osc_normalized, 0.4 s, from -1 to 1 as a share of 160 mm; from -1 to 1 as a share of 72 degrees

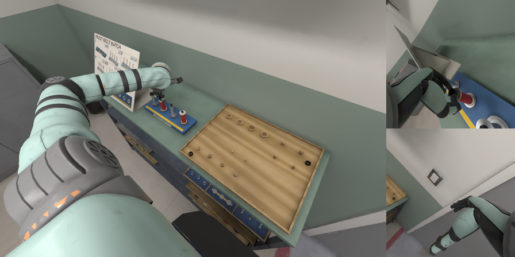R 405 -351 507, 0 0 -100, 100 0 0, 81, tips 13 -10 103, 18 89 104, 3 90 105. L 428 569 94, 0 0 -100, -22 -98 0, 7, tips 14 -24 90, 15 -51 91, 6 -37 61. Base. Head 40 47. Camera 99 52 580, 45 44 -78, 64 -76 -6

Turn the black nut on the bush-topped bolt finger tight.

[0.000, 0.000, 0.000, 0.000, 0.000, 0.000, -1.00, 0.000, 0.000, 0.000, 0.000, 0.000, 0.000, 0.000, 0.000, 0.000, 0.002, 0.002, 0.000, -0.006, -0.001, -0.349, 1.00, 0.004, -0.020, -0.003, 0.003, 0.015, 0.001, 0.000, -0.001, -0.018, 0.000, 0.000, 0.000, 0.000, 0.000]
